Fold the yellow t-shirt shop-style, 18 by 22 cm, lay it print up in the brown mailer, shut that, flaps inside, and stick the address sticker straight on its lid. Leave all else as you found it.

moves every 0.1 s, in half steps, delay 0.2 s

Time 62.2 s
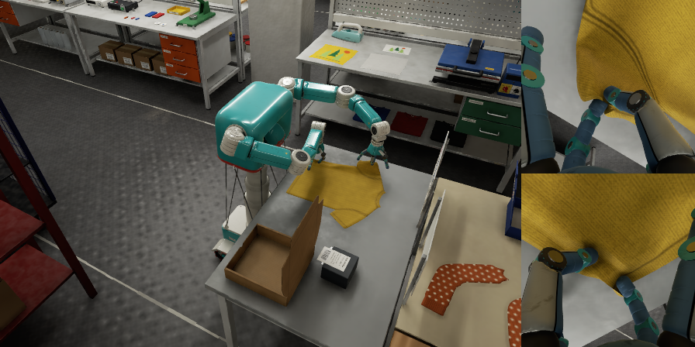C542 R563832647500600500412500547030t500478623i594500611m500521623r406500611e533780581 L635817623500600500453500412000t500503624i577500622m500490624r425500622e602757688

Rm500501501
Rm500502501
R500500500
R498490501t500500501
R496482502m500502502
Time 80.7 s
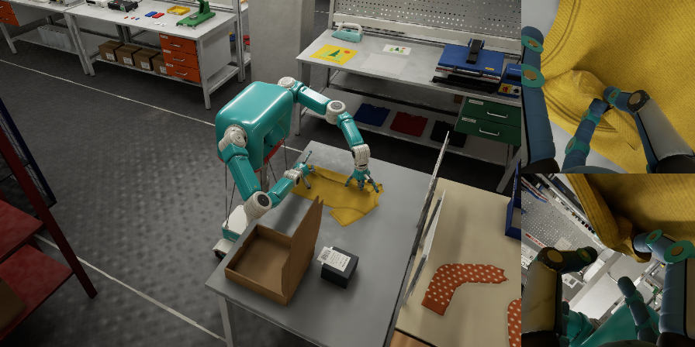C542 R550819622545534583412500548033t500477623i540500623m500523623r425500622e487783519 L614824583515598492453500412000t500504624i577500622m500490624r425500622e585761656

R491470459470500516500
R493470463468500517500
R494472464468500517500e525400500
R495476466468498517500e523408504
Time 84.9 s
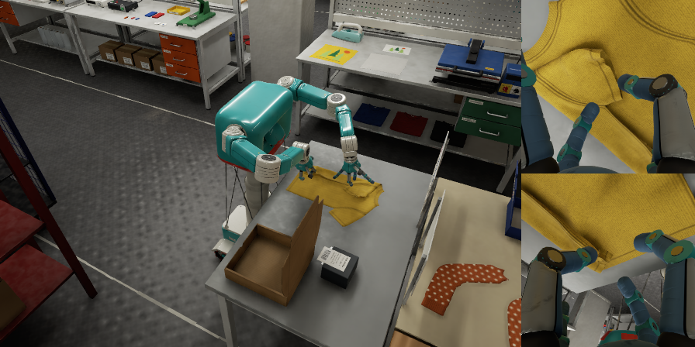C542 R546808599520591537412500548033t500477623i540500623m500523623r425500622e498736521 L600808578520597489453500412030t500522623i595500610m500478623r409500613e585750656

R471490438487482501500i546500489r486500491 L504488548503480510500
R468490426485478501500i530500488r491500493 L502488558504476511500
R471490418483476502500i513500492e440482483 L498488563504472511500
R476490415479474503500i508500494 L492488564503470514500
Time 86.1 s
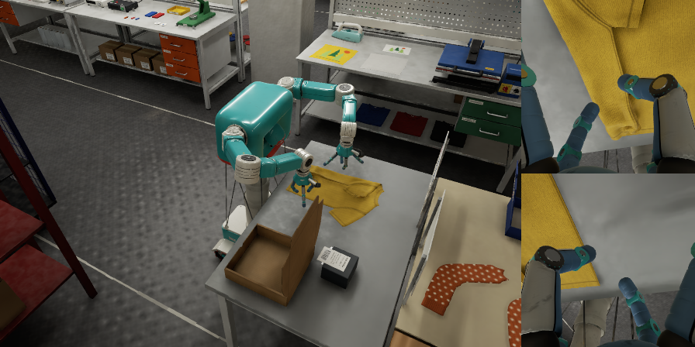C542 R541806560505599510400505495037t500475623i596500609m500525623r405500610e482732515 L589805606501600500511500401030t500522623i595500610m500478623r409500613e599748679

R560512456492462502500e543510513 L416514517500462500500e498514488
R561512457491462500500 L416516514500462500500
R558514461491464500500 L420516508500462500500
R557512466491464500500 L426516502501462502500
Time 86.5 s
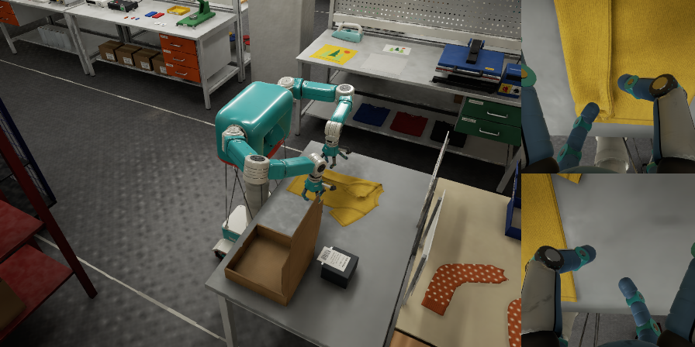C542 R554808550501600505406502467037t500475623i596500609m500525623r406500610e491735517 L571808610501600499538499408030t500522623i595500610m500478623r409500613e598750677

R552514474496464500500 L431518495501464502500
R550516479499466498500 L433520486500468500500
R549520482499466498500 L433522478499470498500
R550522486500466500500 L432524471500470500500
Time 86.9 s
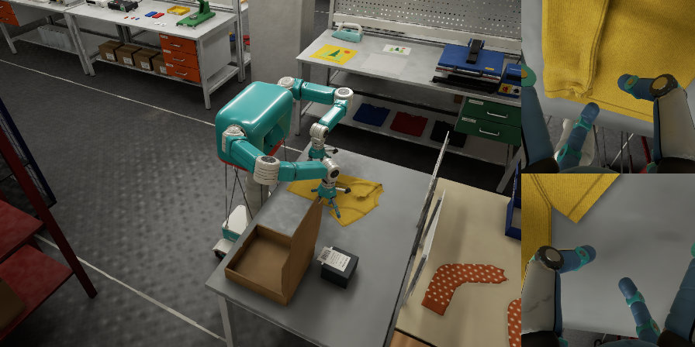C542 R566812543499600500418500443037t500475623i596500609m500525623r406500610e500740521 L556812610500600500562500421030t500522623i595500610m500478623r409500613e594753669

R551524493500466500500 L431526462500470500500
R551524497499468498500 L430528456500472500500
R547526502499470498500 L436528453500474500500
R541524505499472498500 L443526454500476500500
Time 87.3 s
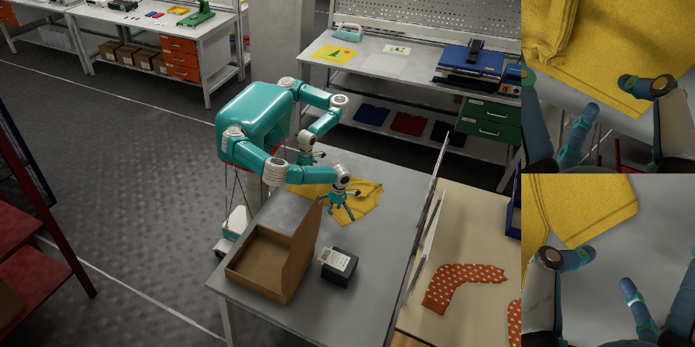C542 R577817540499600500434500425037t500475623i596500609m500525623r406500610e509746527 L541818602500600500577500437030t500522623i595500610m500478623r409500613e585757656

R535520506500476500500 L456522461500480500500
R527514503500482500500 L465516469499484498500
R514506504 L480508484
L493500495
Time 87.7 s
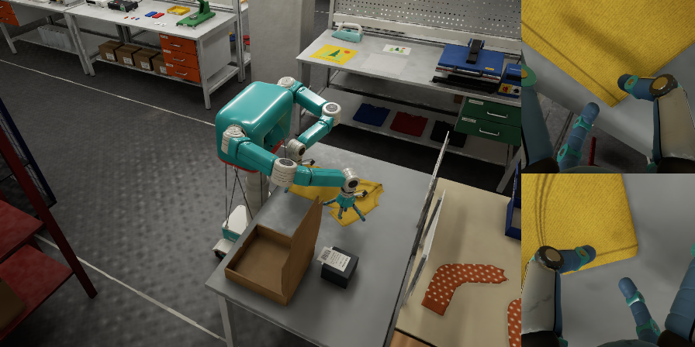C542 R586823541499600500450500413037t500475623i596500609m500525623r406500610e517752533 L530824593500600501587500450030t500522623i595500610m500478623r409500613e576760647

hold
hold
hold
L498498501
R498496501500498500500
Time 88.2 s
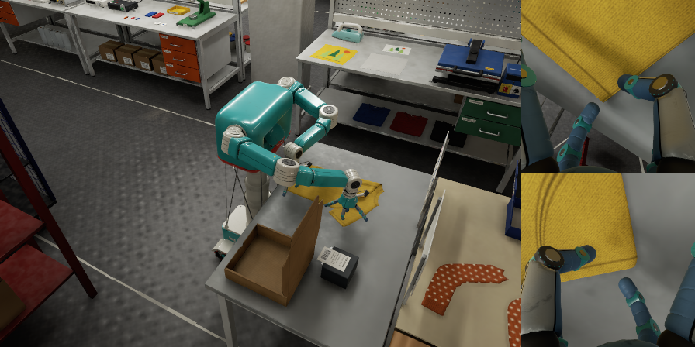C542 R587823541500600500452500412037t500475623i596500609m500525623r406500610e517752533 L529825592500600500588500452030t500522623i595500610m500478623r409500613e575761647

L498500501
hold
hold
hold
R500502500 L495502496498500501500
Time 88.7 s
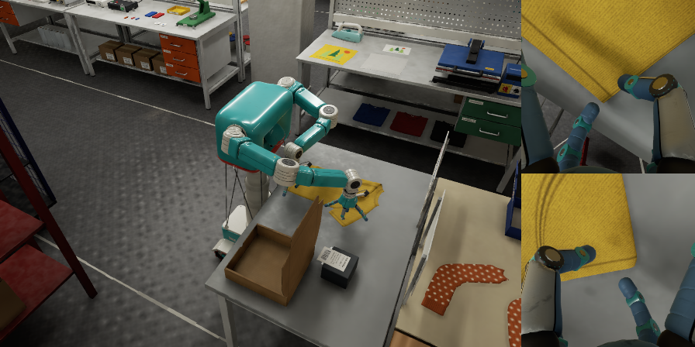C542 R587823541500600500453500412037t500475623i596500609m500525623r406500610e517752533 L529825592500600500588500452030t500522623i595500610m500478623r409500613e575761647

R502510499 L493506492
R503518496 L490512490498500501500
R503522496 L490516490496500502500
R500524500 L492520493
R500522500 L495520496
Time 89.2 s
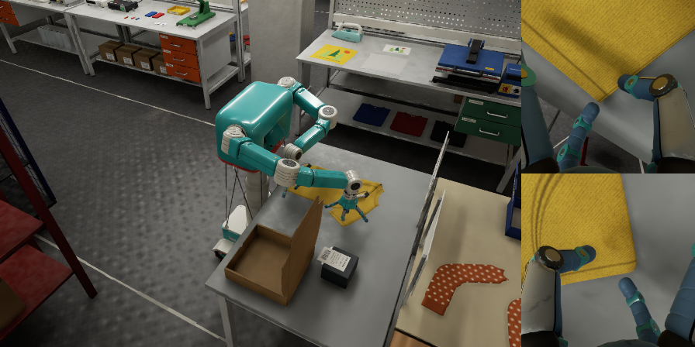C542 R588826541500600500453500412037t500475623i596500609m500525623r406500610e518755534 L527827590500600499588500452030t500522623i595500610m500478623r409500613e573763646

R497518499 L496516497
R498512501 L497510499
R499506503 L498504501
hold
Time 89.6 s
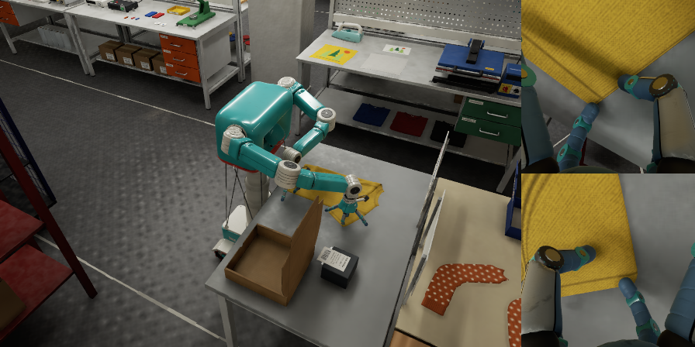C542 R588831541500600500453500412037t500475623i596500609m500525623r406500610e518757535 L527832589499600498588500452030t500522623i595500610m500478623r409500613e572765645

L500502500
hold
Rt500503500m500496500 Lt500497500m500503500r495500495
Rt500504500 L500502500t500496500m500504500
R500502504m500495500 L502502499
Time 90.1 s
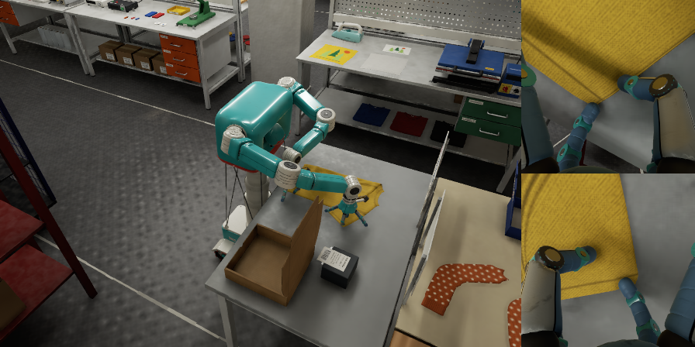C542 R588832541500600500453500412035t500476623i596500609m500524623r406500610e518758535 L527832588499600498588500452028t500521623i595500610m500479623r409500613e572765645

R501502506t500504500m500496500 L503502501t500496501m500504501
R501500506t500504501m500496501 L504502500t500496501m500503501
R502500508t500503501m500496501 Lt500496501m500504501
R502502508t500504500m500496500 L504502498t500495500m500504500
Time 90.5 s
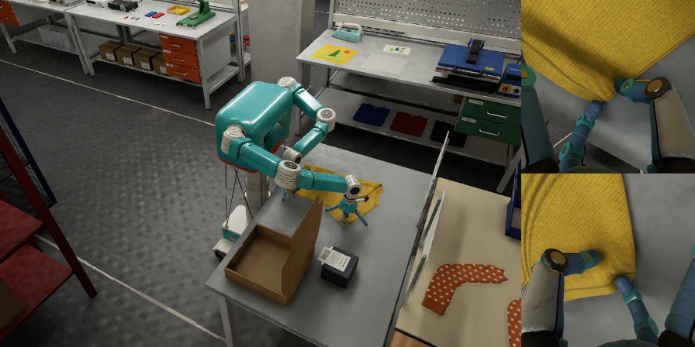C542 R589832542500600500453500412024t500482623i596500609m500519623r406500610e519758536 L527832588499600497588499452018t500515623i595500610m500484623r408500612e572765645

R502502508t500504500m500495500 Lt500495500m500505500
R501502506t500504500m500495500 L503502501t500495500m500504500
R501500506t500503501 L503502501t500495500m500504500
R501500506t500503501m500496501 L502502499t500496500m500504500
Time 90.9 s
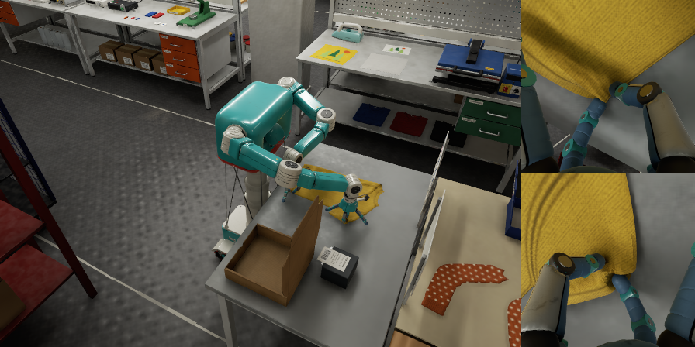C542 R589832543500600500453500412012t500488622i596500609m500513623r406500610e520758537 L528832588499600498588499452006t500509623i595500610m500489623r408500612e572765645

R501502506t500504501m500496501 Lt500496500m500504500
R501502506t500504500m500496500 Lt500496500m500504500
Rt500505500m500495500 Lt500499500m500505500
Rt500505500m500495500 Lt500499499m500502499
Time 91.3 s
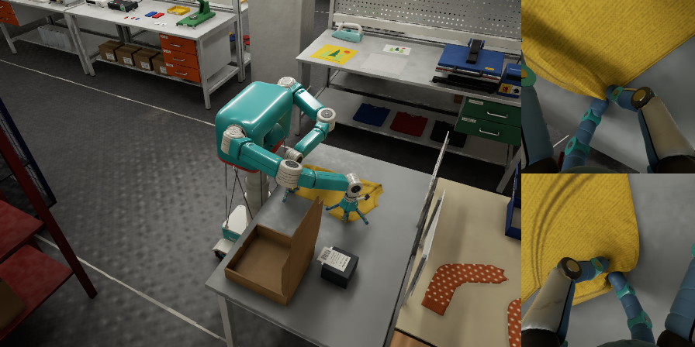C542 R590832544500600500453500412003t500493623i596500609m500509623r405500610e520758537 L529832587499600497588499452000t500506624i595500610m500492623r408500612e572765645

Rt500505500m500496500 Lt500485491i500500499m500520487r497500498
Rt500507496m500489494r499500499 Lt500473480i498500502m500533470r499500500
Rt500521485i498500502m500470478r501500501 Lt500467469i495500504m500541454r503500502
R498504501t500531473i496500504m500458458r503500503 L499502503t500467470i495500504r506500505
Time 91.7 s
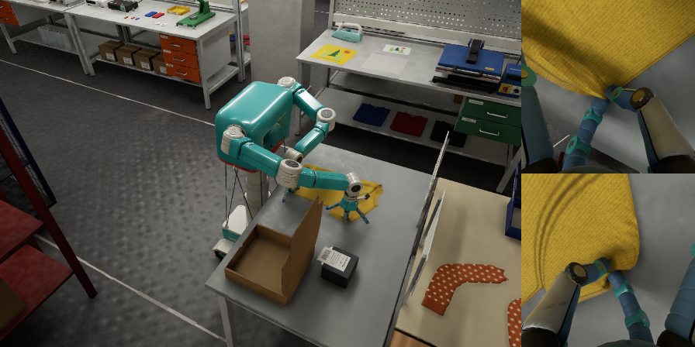C542 R590831544500600500453500412001t500494625i596500609m500508625r405500610e520758537 L529832587499600497588499452000t500505624i593500611m500493623r406500611e572765645

R499494503t500534469i495500504m500456451r505500504 L500496504i494500504m500539457r506500504
R501480506i495500504r506500505 L500488504i495500504m500535461r503500502
R503466510i495500504r505500504 L501482506496500502500i495500503r502500501
R504456511i495500504r505500504 L503476510495500503500t500469471i495500503r504500503
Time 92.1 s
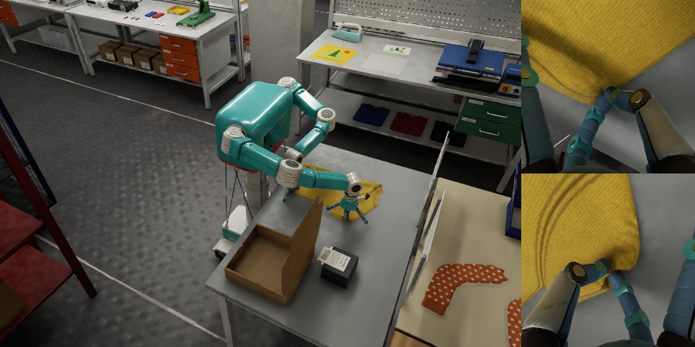C542 R590830545500600500453500412000t500495624i591500613m500508624r410500614e520757537 L529831588499600498588500452000t500504623i587500616m500498620r414500617e573764646

R509454516i494500504 L504476511493498504500r505500503
R510458518i494500504 L504478511493500504500i496500502r504500502
R505472513i495500503 L502486508495500503500i496500502r501500500
Ri495500503 Li496500502r501500501
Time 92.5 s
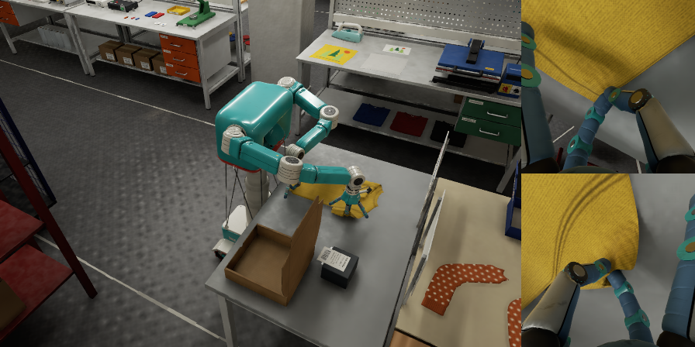C542 R592821548500600500453500412000t500495624i585500617m500508624r414500617e521752538 L530827590497600493588500452000t500504623i582500619m500498620r419500619e577763649

L498498501i496500502r503500502
Ri496500502 Lr503500501
Li497500501r499500499
Ri498500501 Lt500472474i496500502m500532466r501500500
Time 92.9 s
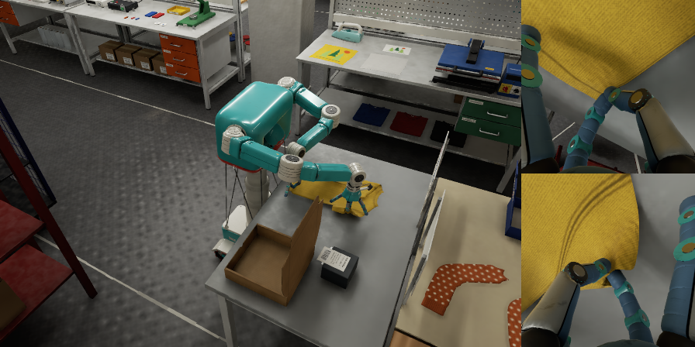C542 R592820548500600500453500412000t500495624i580500620m500508624r415500617e521752539 L530826590496600492588500453000t500504623i577500621m500498620r421500621e578762650

Ri498500501 Lt500477481i494500503m500526476r506500503
Ri498500501 Lt500483487i494500502m500519484r506500503
Lt500490492i494500502m500510492r506500503
Lt500496496i495500502m500501498r506500502
Ri499500500 L497498499502500499500t500500497i501500500m500498499r501500501
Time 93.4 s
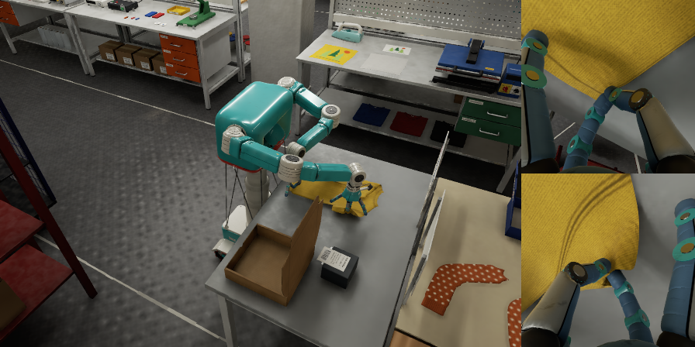C542 R592820548500600500453500412000t500495624i578500621m500508624r415500617e521752539 L530826590496600492588500453000t500504623i571500624m500498620r425500622e578762650

L498500496505500497500t500510500i513500494m500488502r489500494
Ri499500500 L499502494507500496500t500521501i523500488m500478503r480500488
Ri499500500 L497502495505500497500t500521502i519500489m500477504r483500490
L498502496505500497500i512500492m500484502r489500493
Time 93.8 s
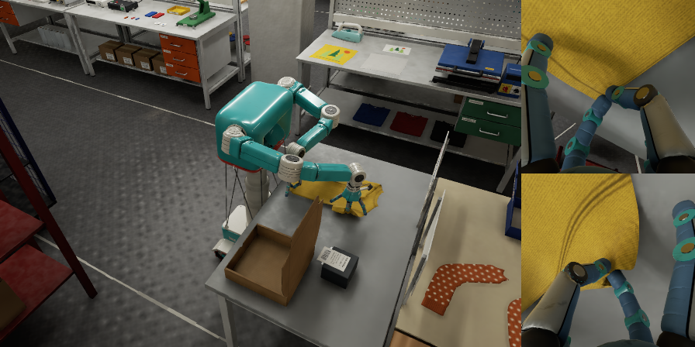C542 R592820548500600500453500412000t500495624i576500621m500508624r415500617e521752539 L530827590497600495588500453005t500510622i575500622m500491620r422500621e576762648

L499502498t500505500i505500496m500493501r491500493
L501502497504500498500i505500496
L499502498t500499500i504500497m500501500
L497502499i503500497m500501500
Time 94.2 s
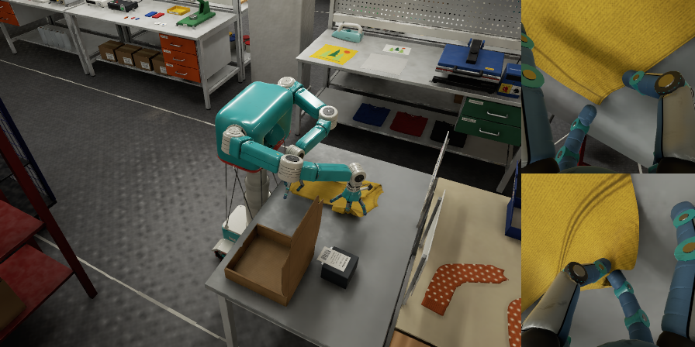C542 R592820548500600500453500412000t500495624i575500622m500508624r415500617e521752539 L530828589499600498588500453041t500528623i590500614m500473623r406500611e574762646

Lt500499500i503500497
L498500501t500499500i503500497
L498500501
L498500501t500499500i504500497m500501500
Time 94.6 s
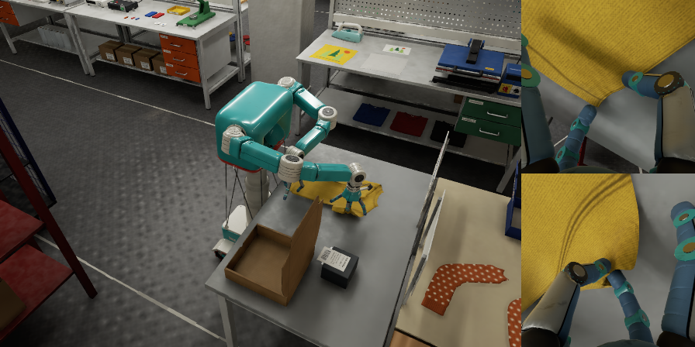C542 R592820548500600500453500412000t500495624i575500622m500508624r415500617e521752539 L530828588499600499588500453039t500527623i591500613m500474623r404500609e574763646

Lt500499500
hold
Li503500497
Li503500497
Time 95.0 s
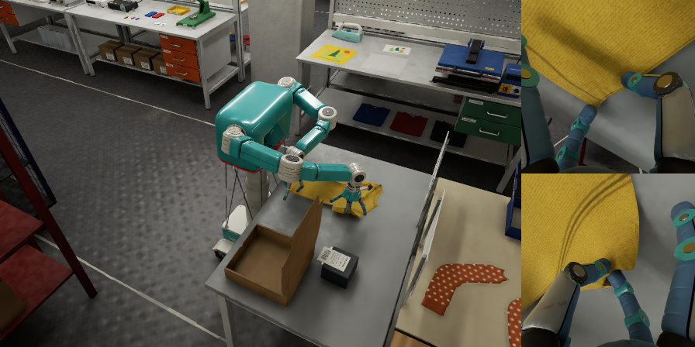C542 R592820548500600500453500412000t500495624i575500622m500508624r415500617e521752539 L530829588499600499588500453037t500525623i593500611m500474623r404500609e574763646

L498500501500502500500
L499504498500504500500i502500498
L498508496500504500500
L498510496499504498500
L501510497497504499500i502500498
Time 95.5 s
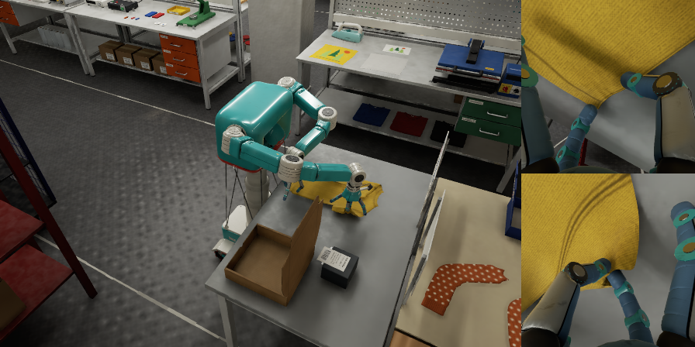C542 R592820548500600500453500412000t500495624i575500622m500508624r415500617e521752539 L530830588499600499587500451037t500525623i593500611m500474623r404500609e573764646

L501508497498504501500
L500506500500504500500i502500498
Li502500498
Li504500496
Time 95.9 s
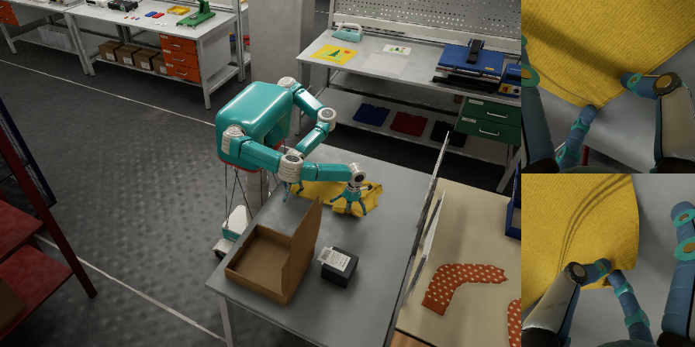C542 R592820548500600500453500412000t500495624i575500622m500508624r415500617e521752539 L530832587499600498586500448036t500525623i592500612m500475623r404500609e573765646

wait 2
L500504500t500496500m500504500
hold
L500504500
L500502500t500496501m500503501
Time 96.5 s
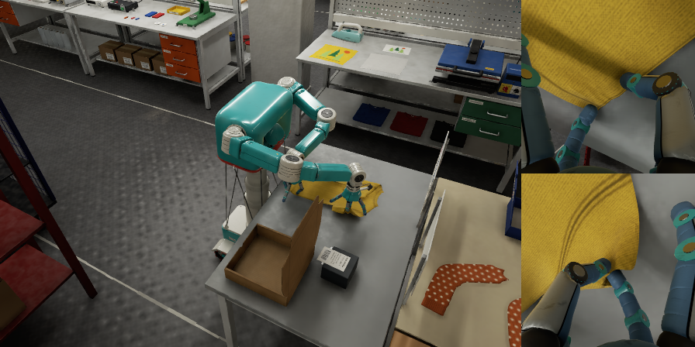C542 R592820548500600500453500412000t500495624i575500622m500508624r415500617e521752539 L530832587499600498585500448032t500523623i592500612m500477623r404500609e573765646

L503502501m500503501
L503504501t500496501m500503501
L503504501t500495500m500504500
Lt500495500m500504500
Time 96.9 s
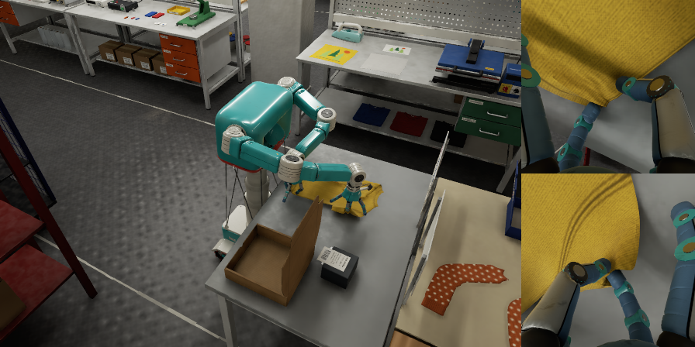C542 R592820548500600500453500412000t500495624i575500622m500508624r415500617e521752539 L531832587499600498585499448023t500518623i592500612m500481623r404500609e573764646

L500504500t500495500m500504500
L500504500t500496500m500504500
L500504500t500496501
L501504502t500496501m500503501
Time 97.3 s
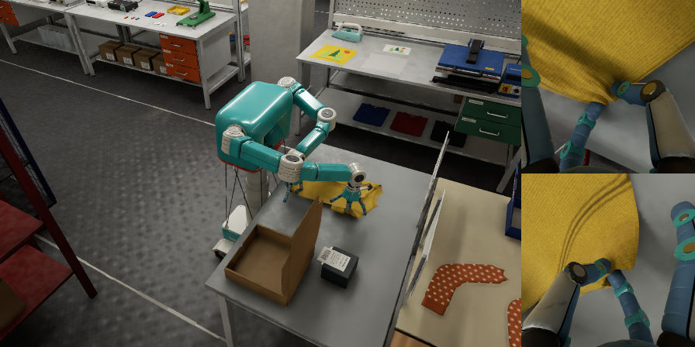C542 R592820548500600500453500412000t500495624i575500622m500508624r415500617e521752539 L531832587500600498585499448012t500512623i592500612m500486622r404500609e573764646

Lt500496501m500503501
L499504503t500502500m500504500
Lt500503500m500505500
Lm500505500
